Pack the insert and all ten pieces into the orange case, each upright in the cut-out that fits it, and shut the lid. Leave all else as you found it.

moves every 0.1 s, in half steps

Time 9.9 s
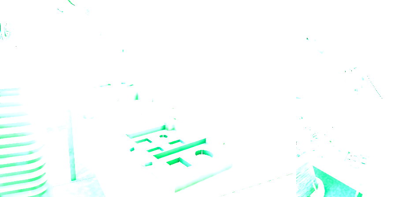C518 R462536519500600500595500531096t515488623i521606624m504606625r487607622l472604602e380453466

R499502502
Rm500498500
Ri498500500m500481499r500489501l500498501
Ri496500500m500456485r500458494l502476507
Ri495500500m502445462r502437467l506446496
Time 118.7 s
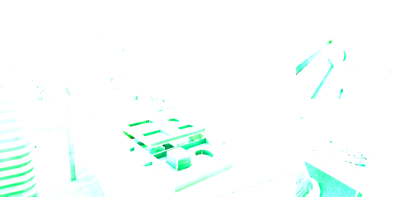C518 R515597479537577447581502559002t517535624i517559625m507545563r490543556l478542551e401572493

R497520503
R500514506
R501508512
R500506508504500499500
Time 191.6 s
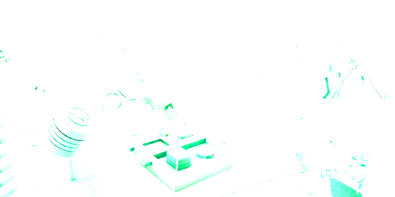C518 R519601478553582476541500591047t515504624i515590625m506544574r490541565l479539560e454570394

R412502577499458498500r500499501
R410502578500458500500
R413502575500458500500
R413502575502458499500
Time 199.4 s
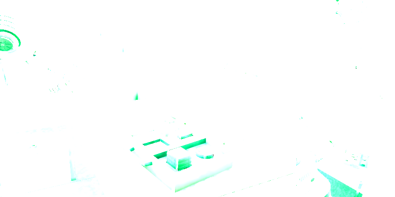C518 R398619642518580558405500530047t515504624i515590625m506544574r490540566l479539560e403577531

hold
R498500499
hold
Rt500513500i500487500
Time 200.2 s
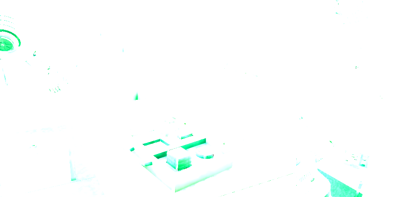C518 R398619643518580558405500530034t515513624i515580626m506544574r490540566l479539560e402577531

Rt501511499i502487498m500500497r500500497l501500497
Rt501517498i502483497
Rm500500497r500500497
R499490496t501520497i501483497m500500497r500500497l501500497
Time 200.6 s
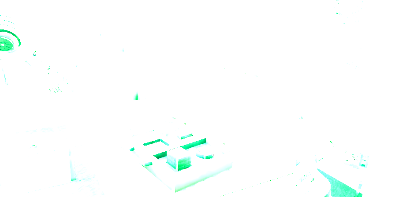C518 R398619642518580558405500530032t515513625i516577625m507544571r490540562l479539557e402577531

R499468490m500500497
R498448470m500500497r500500497
R498442440t501519497m500500497r500501497l500500498
R494448414
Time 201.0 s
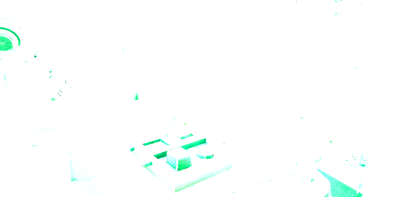C518 R398610635518579558405500530032t515514624i515577625m507544567r490541559l479539554e407581526

R494452398m500500497r500501498l500501498
R492458392
R492462390m500501498r499501498
R492466390
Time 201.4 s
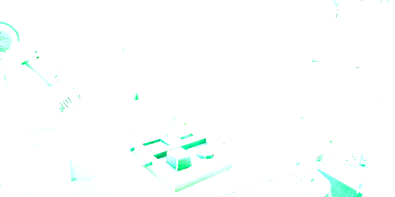C518 R396601613518579558405500530032t515514624i515577625m507544564r490542557l479540552e421587508

R491466388m500501498l500501499
R493468394
R493470402r500502499l500501499
R492476415
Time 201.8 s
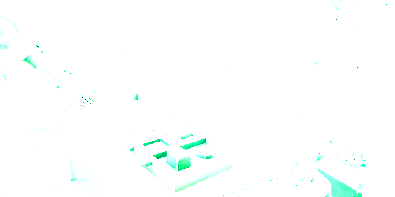C518 R395594592518579558405500530032t515514624i515577625m507545562r490543556l478541551e440580492

R492482436
R493490460
R495496481
hold
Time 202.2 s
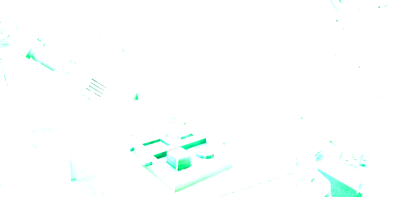C518 R394592585518579558405500530032t515514624i515577625m507545562r490543556l478541551e452568487

R498500501
hold
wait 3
R498502501
R499504502
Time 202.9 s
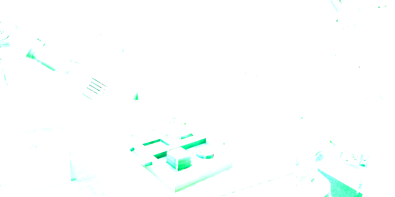C518 R394592585518580558405500530032t515514624i515577625m507545562r490543556l478541551e452568487

hold
R496502501
hold
hold
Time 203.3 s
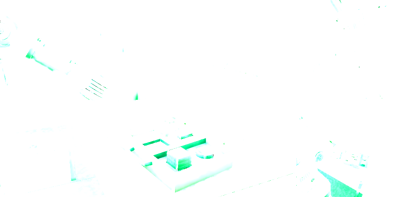C518 R394592585518580558405500530032t515514624i515577625m507545562r490543556l478541551e452569487

hold
B498499493
B493498479
B488496462
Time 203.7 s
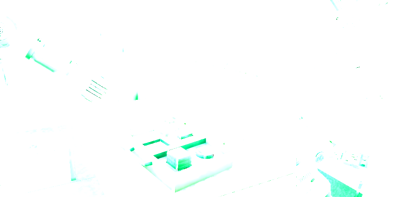C518 R400592582520580557406500533032t515514624i515577625m507545562r490543556l478541551e453569483

B484495448
B480493437
B478493431
B477493427
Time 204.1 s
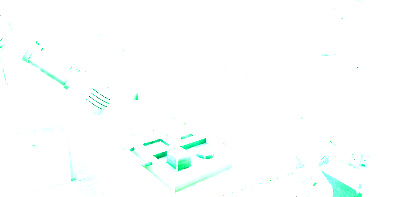C518 R426592562530580552413500550032t515514624i515577625m507545562r490543556l478541551e460569457

B478493428
B480494435
B483495446
B488496459
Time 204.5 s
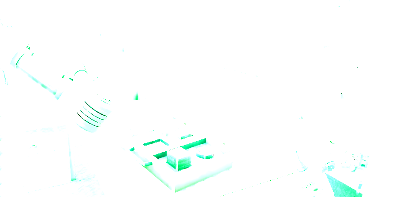C518 R447592537539580546424500565032t515514624i515577625m507545562r490543556l478541551e462569427

B493497474
B497499488
B497498488
B494494476
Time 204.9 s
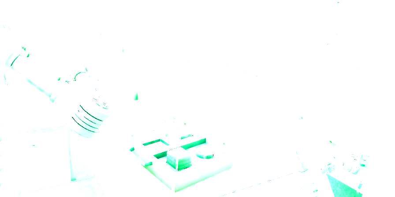C518 R452592531542580544427500569032t515514624i515577625m507545562r490543556l478541551e462569418

B490490459
B487487445
B485486435
B483484428
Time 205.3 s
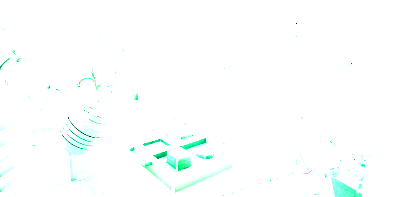C518 R471592506548580537440500580032t515514624i515577625m507545562r490543556l478541551e461569396

B482484427
B483485430
B485486436
B488489448
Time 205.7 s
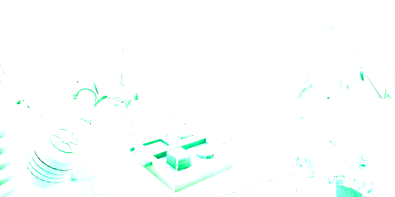C518 R486592472554580527456500590032t515514624i515577625m507545562r490543556l478541551e455569366

B491491461
B495495477
hold
hold
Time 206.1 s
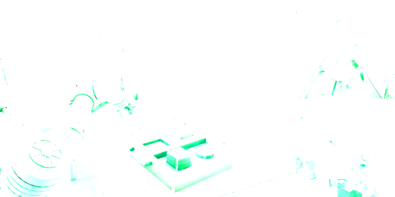C518 R489592462556580523462500592032t515514624i515577625m507545562r490543556l478541551e451569355

hold
hold
hold
hold
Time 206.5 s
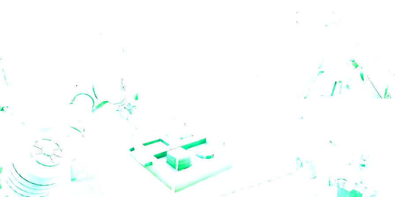C518 R489592463556580523461500592032t515514624i515577625m507545562r490543556l478541551e451569356

hold
R522510498500492500500
R548520493500484500500
R571526486500480500500
R573526487500480500500
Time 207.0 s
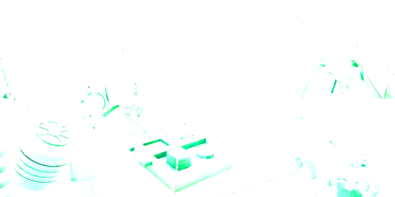C518 R497595461554580528454500589032t515514624i515577625m507545562r490543556l478541551e457558353

R564520490500482500500
R542514494500486500500
R522508496
R508504500
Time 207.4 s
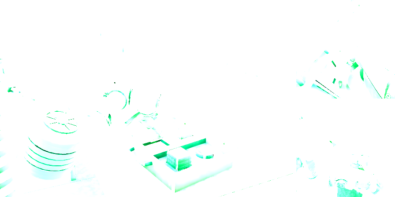C518 R507598460551580533445500584032t515514624i515577625m507545562r490543556l478541551e459556355

Rt502518497
hold
R498502501
hold
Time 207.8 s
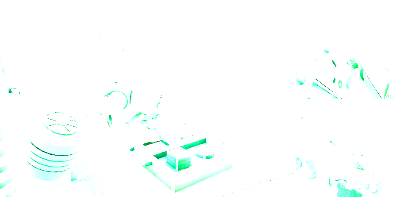C518 R507598460551580533445500584032t516514624i515577625m507545562r490543556l478541551e459557355

hold
R496506501494498500500
R497510503485498500500
R495514505481500499500
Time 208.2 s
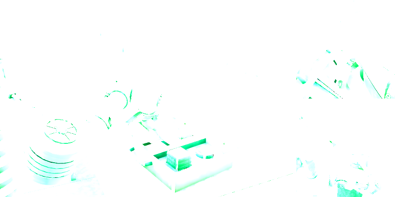C518 R507599460550581530445504583032t516514624i515577625m507545562r490543556l478541551e458561358

R495514505481500499500
R497512503484500501500
R498512501488500501500
R498516501
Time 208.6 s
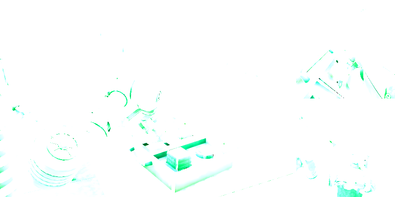C518 R507602460550584520445513582032t516514624i515577625m507545562r490543556l478541551e456570366

R499518502
R500514506499500498500
R501508510501500498500
R500506506508500500500
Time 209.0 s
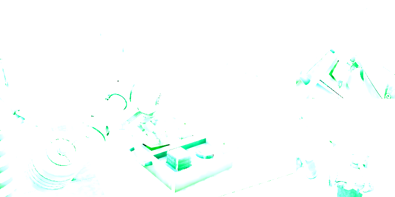C518 R507605461551584521445513582032t516514624i515577625m507545562r490543556l478541551e454574368

R499508498518500499500
R498512492523500500500
R498514492523500500500t500519497
R498512494515500500500
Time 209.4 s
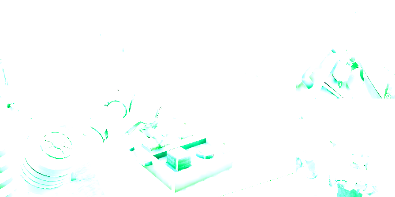C518 R507607460551580533445501583032t516514624i515577625m507545562r490543556l478541551e455567360

R497510497
R498506501502500499500
hold
hold
Rt500514498i501487498
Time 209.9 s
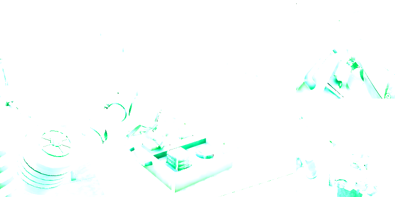C518 R507607460551579534445500583032t515514624i515577625m507545562r490543556l478541551e455566358

R498500501t500505500i500496500
R499498502t500499500i500501500
R499494502t500497500i500503500
R499476502500502500500t500495500i500505500
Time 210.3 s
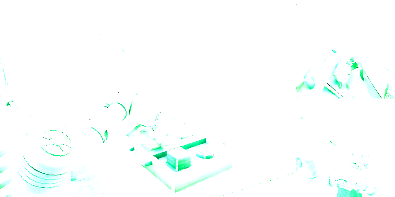C518 R507607460551579534445500583035t515512624i515579625m507545562r490543556l478541551e455566358

R501454504501506502500t500495500i500506500m500499505r500498504l500500503
R511432509503516510500t500498500i500504500m500498507r500499503l500499503
R521420515502526516500i500501500m500499509r500498507l501498506
R526416518504532520500t500501500m500500506r500499504l500499504
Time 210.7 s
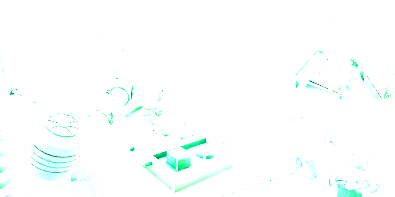C518 R510593461548583528456495590040t515508624i515584625m507543570r490541561l478540556e460558357

R527420521505534519500m500500505r500500504l500500503
R529422521507536519500r500500502l500500502
R531424522509536518500r500500502
R533424522509536518500
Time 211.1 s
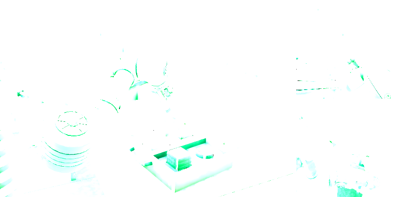C518 R516577465543588522481485597040t515509624i515584625m507543574r490541564l478540558e463559364

R533426522511536516500r500500502l501500501
R533426522511536516500r500499501
R534426524513536515500r500499501
R534426524515534515500l500499501
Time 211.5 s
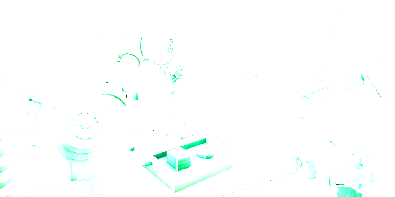C518 R522563469538591519504478597040t515509624i515584625m507543574r490540566l479540559e466564378

R536428525516534512500
R541430526515536510500
R543436527515536510500
R551444531517536510500
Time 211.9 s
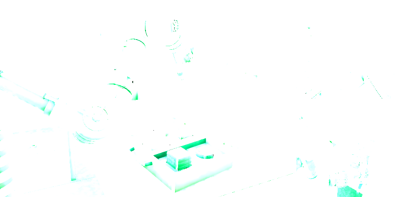C518 R532548474534592521533468589040t515509624i515584625m507543574r490540566l479539560e468565397

R555452534517536508500
R561462539518536505500
R563474540518534505500
R568488541520534503500
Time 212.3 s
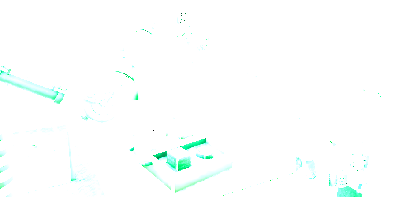C518 R545540482534591524555460573040t515509624i515584625m507543574r490540566l479539560e467560416

R570498540519536501500
R563508540518534499500
R556512536516530498500
R546512529513522496500
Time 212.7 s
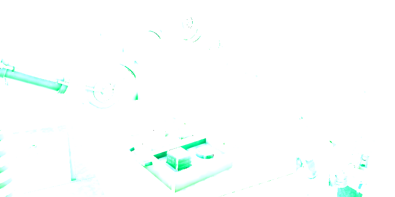C518 R558541490539588527570453554040t515509624i515584625m507543574r490540566l479539560e465555429

R535510521510516497500
R522506512506510498500
hold
R500502500
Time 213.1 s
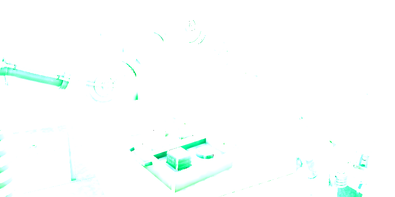C518 R562542492541587528572450548040t515509624i515584625m507543574r490540566l479539560e465552433

hold
hold
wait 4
R495498497
hold
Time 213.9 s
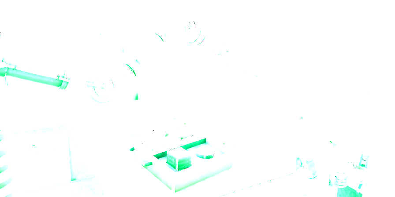C518 R562542492541587528572450548040t515509624i515584625m507543574r490540566l479539560e465553433

R495498497
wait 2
R498500499
Ri500501500m500500501
Rt500495501i501507501m499501512r500499505l501500501
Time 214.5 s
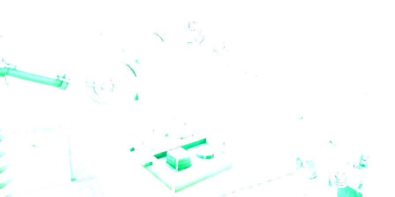C518 R562542492541587528572450548040t515509624i515584625m507543574r490540566l479539560e465553433

Rt500488501i504512501m498512533r499501525l501497512
Rt500482499i505518499m498540547r497526550l499510537
Rt500484498i505513498m498559537r497554549l493541547
Ri503509498m500543518r498563528l492563530
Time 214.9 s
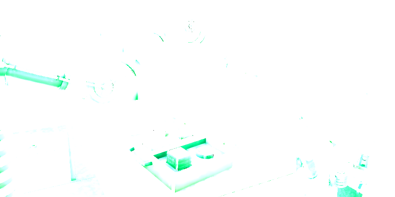C518 R562542492541587528572450548091t515490624i520603625m504589626r487575621l475561607e465553433

Rm500524501r500537508l494552506
Rm500511499r501516499
Rr500508499l501509496
hold
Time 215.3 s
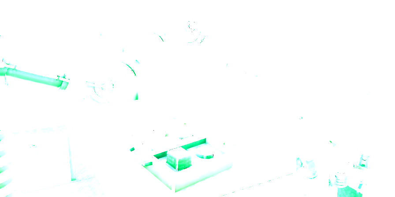C518 R562542492541587528572450548096t515488623i521605624m504606625r488605622l472601604e465553433

Rr500504499l500503499
Rl500503499
R501508504t500517501i500488501m500488500r500488500l500492504
R511524509
R513538511499502498500t500514501i500487500m500488500r500489500l500493503
